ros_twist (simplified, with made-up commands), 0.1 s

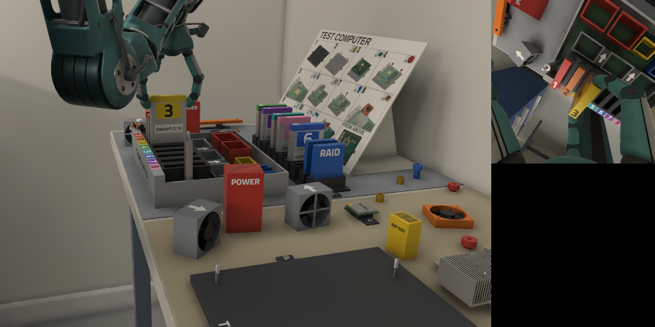R 222 366 148, -4 19 -98, 13 -97 -19, 123, tips 0 -116 131, 40 23 154, -40 23 155. Base. Camera 161 -608 331, 22 92 -32, 98 -22 3

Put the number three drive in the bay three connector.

twist: {linear: {x: 0.001, y: 0.002, z: -0.078}, angular: {x: 0.00, y: 0.00, z: 0.00}}
gripper: {position: 0.108}
thumb: {thumb_x: 0.000, thumb_y: 0.000, thumb_z: 0.000}
index: {index_x: 0.000, index_y: 0.000, index_z: 0.000}
middle: {middle_x: 0.000, middle_y: 0.000, middle_z: 0.000}
cmd_vel: {linear: {x: 0.000, y: 0.000}, angular: {z: 0.00}}
